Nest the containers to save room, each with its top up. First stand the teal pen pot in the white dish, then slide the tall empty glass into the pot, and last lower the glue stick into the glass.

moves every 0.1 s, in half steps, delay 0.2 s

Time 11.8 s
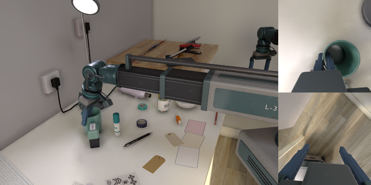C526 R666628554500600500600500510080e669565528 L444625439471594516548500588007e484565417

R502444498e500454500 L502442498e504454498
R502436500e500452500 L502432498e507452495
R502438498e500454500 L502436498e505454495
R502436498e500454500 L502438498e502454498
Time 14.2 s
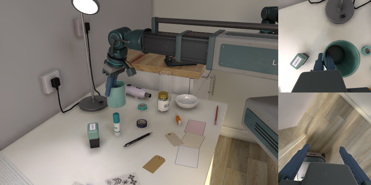C526 R666603554500600500600500510080e669540528 L471599453474594521564500577007e505540424

L599496551500520500500
L598496549502520500500
L596496547502520500500
L594496547502520498500
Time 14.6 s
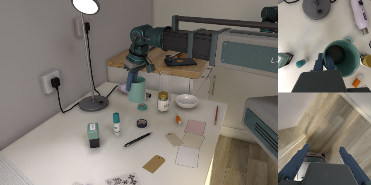C526 R666603554500600500600500510080e669540528 L491599463477594524574501567007e521540430

L596496549502520498500
L596496549502520500500
L596496547500520500500
L596496547500520500500
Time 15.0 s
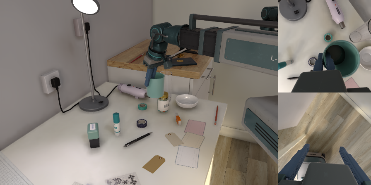C526 R667603554500600500600500510080e669540528 L510599473481594528583500556007e536540435

L596496547500520498500
L596496547502520498500
L590496544502520498500
L579496539502516500500
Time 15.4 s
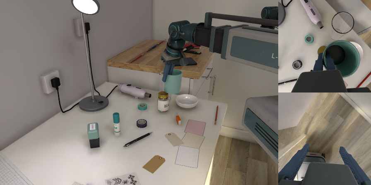C526 R667603554500600501600500510080e669540528 L530599483485594530590500544007e550540442

L564496531500514500500
L547496523500510500500
L525496511
L510496503502502498500
